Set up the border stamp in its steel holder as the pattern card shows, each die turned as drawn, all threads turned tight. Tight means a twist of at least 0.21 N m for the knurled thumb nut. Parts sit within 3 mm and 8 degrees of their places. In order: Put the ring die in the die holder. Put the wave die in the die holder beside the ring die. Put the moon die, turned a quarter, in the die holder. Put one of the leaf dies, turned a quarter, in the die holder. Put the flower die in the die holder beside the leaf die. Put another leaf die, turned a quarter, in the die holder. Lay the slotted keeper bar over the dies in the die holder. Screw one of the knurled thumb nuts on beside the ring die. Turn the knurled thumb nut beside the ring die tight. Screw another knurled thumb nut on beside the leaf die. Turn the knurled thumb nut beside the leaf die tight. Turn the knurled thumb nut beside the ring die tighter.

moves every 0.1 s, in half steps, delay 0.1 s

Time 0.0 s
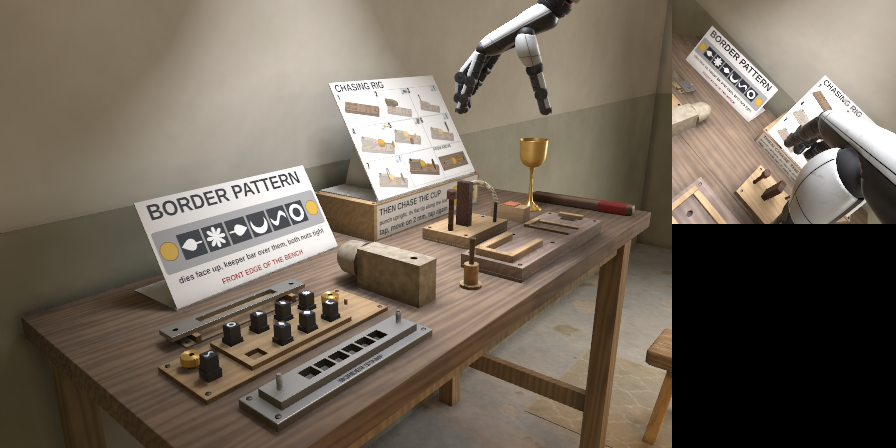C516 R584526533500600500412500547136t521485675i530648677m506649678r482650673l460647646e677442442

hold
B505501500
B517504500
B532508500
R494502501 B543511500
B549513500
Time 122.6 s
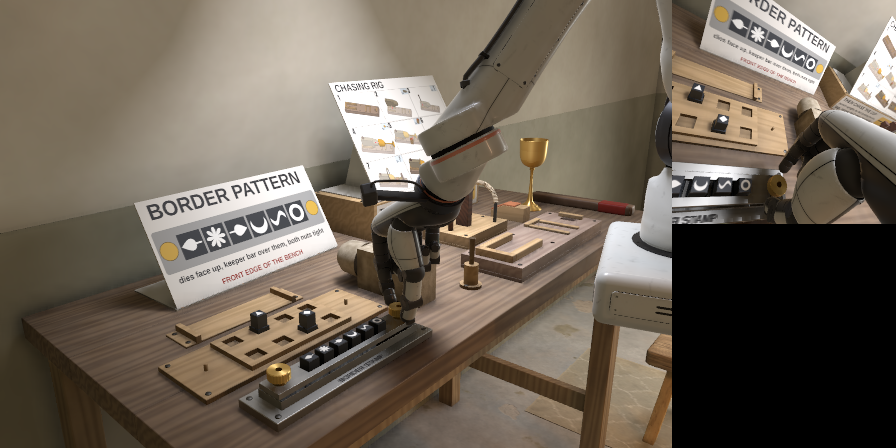C516 R524589442501600500465500594023t521535676i522597678m509562605r486558590l469556584e606450442

Rm499500501r500500503
Rr500499502
hold
Rt500503500i500497500
R500498502500500502500t500505500i500494500
R498498502
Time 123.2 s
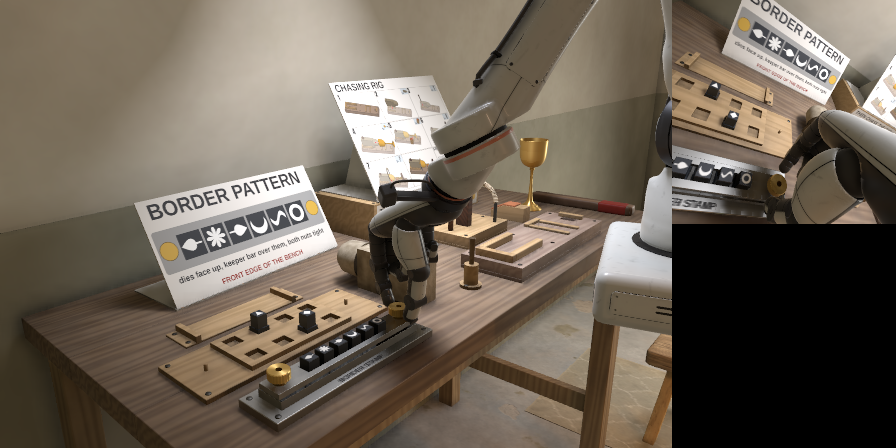C516 R524589442501600500456500590023t521536677i521597678m509562605r486557594l470556585e608449443

Rt500504500i500494500
Rt500499500i500494500
Rt500499500i500494500
Ri501494500
Rt500502500i500497499
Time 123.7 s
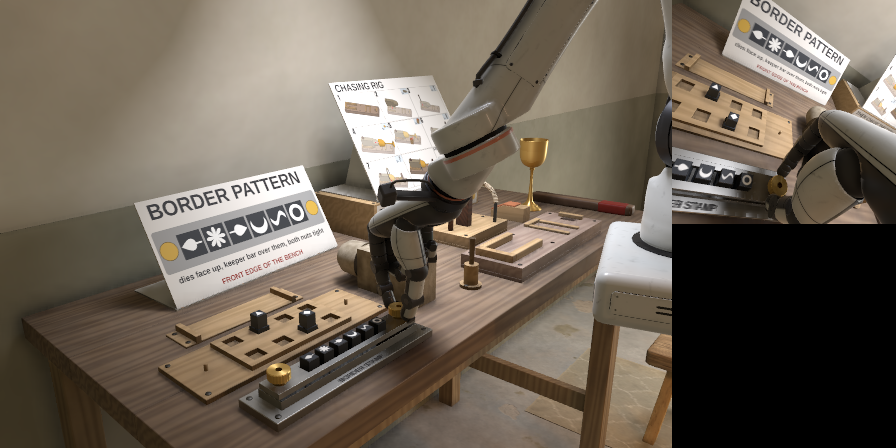C516 R524589442500600500456500590015t521539677i522589679m509562605r486557594l470556585e608449443

Rt501515496i502485495m500500498r500501498l500500498
Rt503529491i505472489m500499495r500500496l501500496
Rt504538486i507463483r500500496
Rm500500495r500500496l501501496
Rm500500495r500500496l501501496
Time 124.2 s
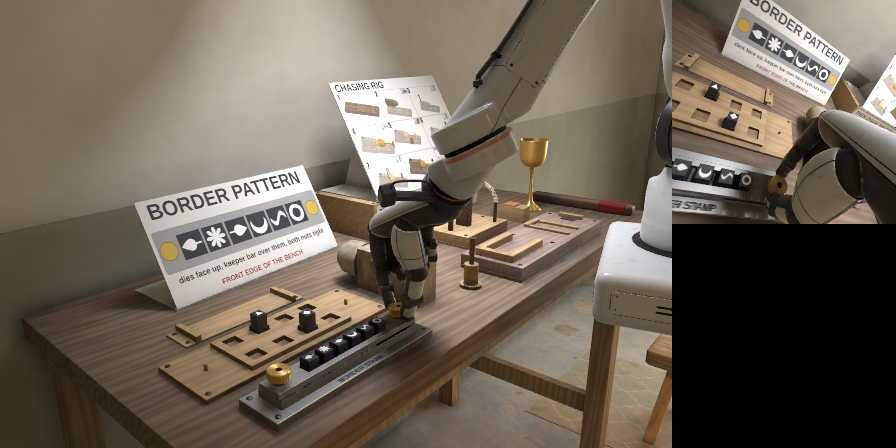C516 R524589442500600500456500590010t522542676i523585678m509561601r486557590l470556581e608449443

Rr500501496
Rt504537487m500500496r500501496l500501497
Rm500500496r500501496l500501497
hold
Rm500500496r500501496l500501497
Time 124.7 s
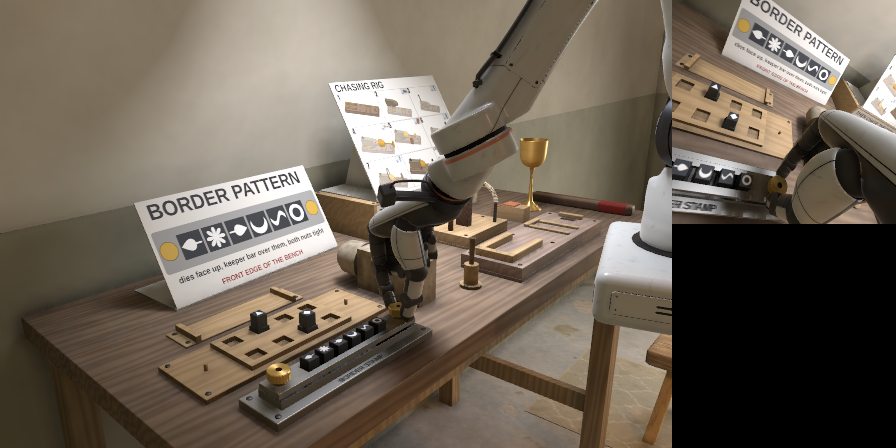C516 R524589442500600500456500590010t521542676i522585678m509562594r486558584l470558576e608449443

hold
R502498500498502502500m500501497r499502498l500501498
R502498500498508502500
R502498500500514500500m500502498r499502499l500501499
R502498500500518500500
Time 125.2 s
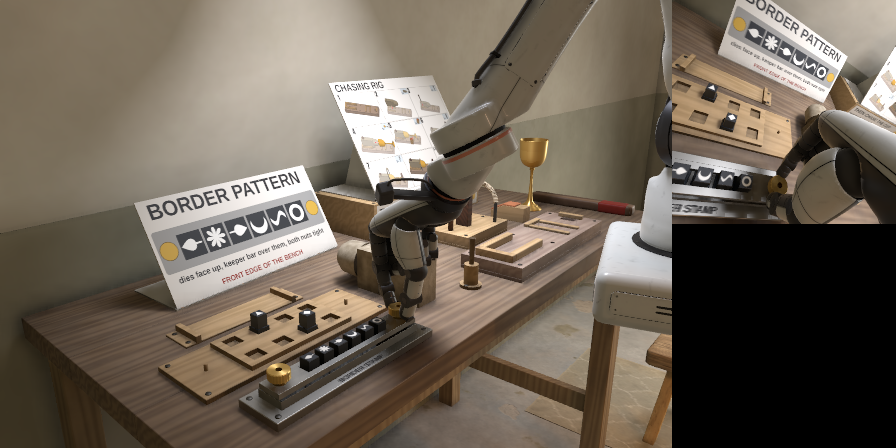C516 R524589442499600500460500591011t521542676i522585678m509563590r486560580l469559573e608449443

R502498502500518500500
R504498502500518498500
R504498500500518498500
R504498500500518500500
R504498500500518500500t510537487i506464484r500501499
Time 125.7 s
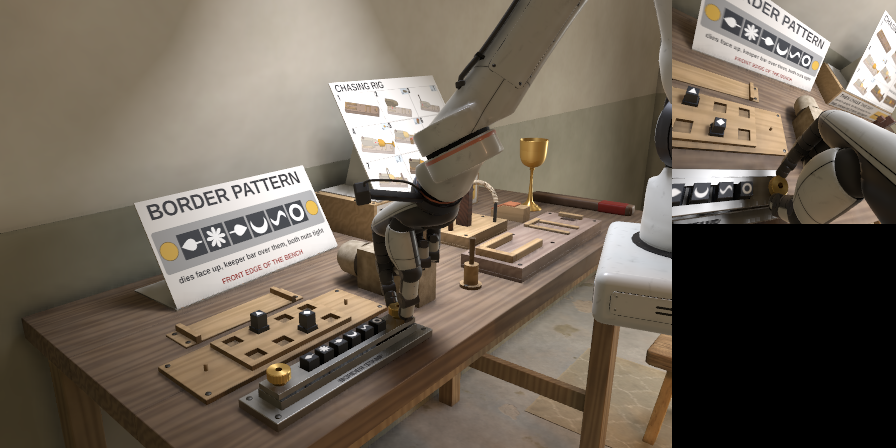C516 R524589442499600500474500597011t517542676i523585678m509564589r485560580l469560572e604451441

R506498501500520500500
R506498501498520500500
R506498501498520498500
R506498501500518498500t514537487
R506498501500512500500
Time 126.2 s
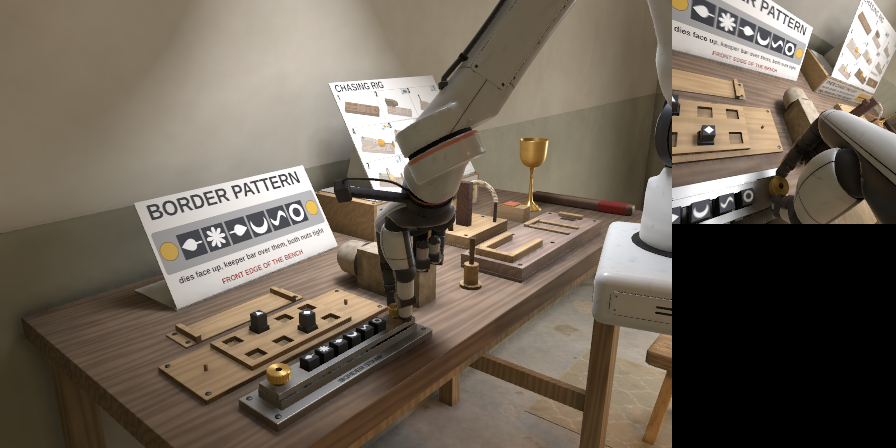C516 R523589442499600500492500600011t514543676i523585678m509564589r486561579l469560572e601453440

Rt516537487
hold
R502498500500500500500t517537487i505465485
hold
hold
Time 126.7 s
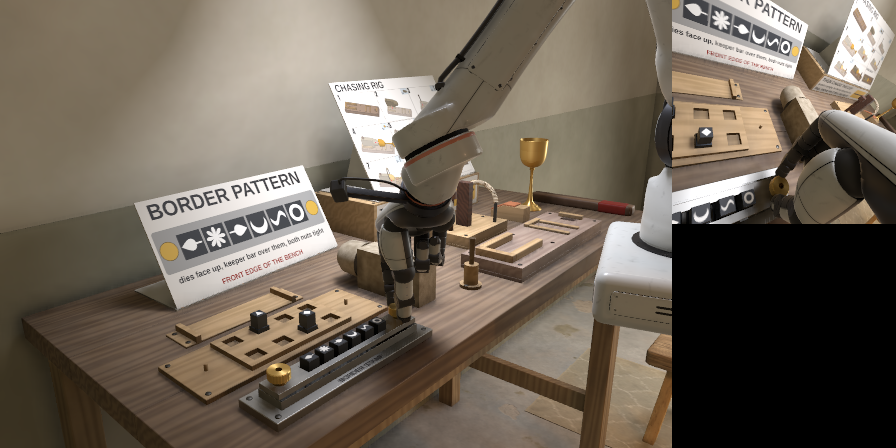C516 R524589442499600500494500600011t515543676i525585678m509564589r486561579l469560572e600454440

Rt517537486i504465484
hold
hold
Rt518538486i506466485
hold
